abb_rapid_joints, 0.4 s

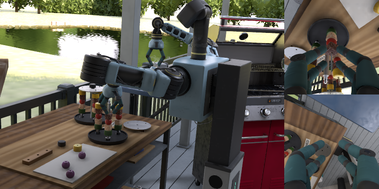R joints 123 68 -98 94 -75 112 -1, 443 -373 338, -1 0 -100, -88 -48 0, 27, tips 19 -22 131, 19 22 131, -19 22 131, -19 -22 131. L joints 110 53 -107 131 -94 66 129, 413 105 180, 26 -22 -94, 64 77 0, 18, tips 19 17 131, 19 -17 131, -19 -17 131, -19 17 131. Torso joints 742. Base. Camera -467 1403 639, 47 -85 -24, -87 -50 6
T_ROB_R: MoveAbsJ [123.3,67.6,-97.8,93.6,-75.3,112.3,-0.7], vmax, fine, tool0;
T_ROB_R: g_MoveTo 27.0;
T_ROB_R: Set_thumb [18.6,-21.6,131.3];
T_ROB_R: Set_index [18.6,21.6,131.3];
T_ROB_R: Set_middle [-18.6,21.6,131.3];
T_ROB_R: Set_ring [-18.6,-21.9,131.3];
T_ROB_L: MoveAbsJ [109.9,53.3,-106.7,130.8,-94.1,65.8,128.7], vmax, fine, tool0;
T_ROB_L: g_MoveTo 18.2;
T_ROB_L: Set_thumb [19.0,17.2,130.8];
T_ROB_L: Set_index [18.6,-17.2,130.9];
T_ROB_L: Set_middle [-18.6,-17.1,130.8];
T_ROB_L: Set_ring [-18.6,17.4,131.0];
Set_torso [742.4];
Set_base [0.0,0.0,0.0];

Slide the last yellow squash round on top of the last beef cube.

T_ROB_R: MoveAbsJ [123.2,67.4,-97.8,93.3,-75.4,112.2,-0.9], vmax, fine, tool0;
T_ROB_R: g_MoveTo 27.3;
T_ROB_R: Set_thumb [18.6,-21.8,131.3];
T_ROB_R: Set_index [18.6,22.0,131.3];
T_ROB_R: Set_middle [-18.6,22.0,131.3];
T_ROB_R: Set_ring [-18.6,-22.3,131.3];
T_ROB_L: MoveAbsJ [107.3,71.5,-109.0,130.8,-88.5,64.8,92.1], vmax, fine, tool0;
T_ROB_L: g_MoveTo 30.4;
T_ROB_L: Set_thumb [19.0,23.1,130.8];
T_ROB_L: Set_index [18.6,-23.7,130.9];
T_ROB_L: Set_middle [-18.6,-23.0,130.8];
T_ROB_L: Set_ring [-18.6,24.0,131.0];
Set_base [-0.1,0.1,0.0];
